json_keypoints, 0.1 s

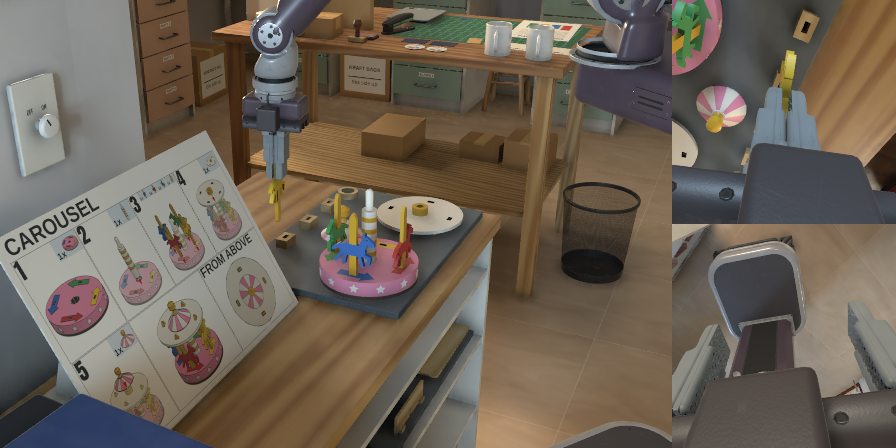R 311 -160 988, 0 0 -100, 0 -100 0, 94. L 340 616 934, 0 2 -100, 69 73 2, 5. Base. Camera -825 1118 1422, 80 -42 -42, -47 -88 -1
{"right": {"points": [311.0, -159.4, 1107.7, 310.7, -102.7, 987.6, 310.8, -216.7, 987.8]}, "left": {"points": [339.4, 613.4, 1053.9, 348.5, 624.8, 934.1, 331.2, 606.4, 933.7]}, "base": [0.0, 0.0, 0.000]}

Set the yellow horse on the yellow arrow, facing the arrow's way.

{"right": {"points": [311.1, -160.1, 1107.7, 311.0, -103.2, 987.7, 311.0, -217.2, 987.7]}, "left": {"points": [340.2, 560.2, 1063.1, 344.1, 570.3, 943.2, 336.9, 551.6, 943.1]}, "base": [-0.1, 0.0, 0.000]}
